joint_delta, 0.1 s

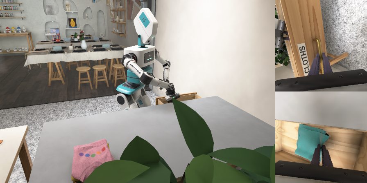R joints 74 29 -108 95 62 -48 118, 473 -50 660, 22 27 -94, -60 -72 -34, 8. L joints 22 56 -80 114 -33 -26 -9, 402 103 659, 65 -54 -53, -41 34 -85, 12. Torso joints 289. Base. Camera 957 -1551 1478, -48 79 -38, 85 52 0

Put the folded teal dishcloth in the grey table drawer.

R500500500500499500501516 L499502501502498500500488 B500500500
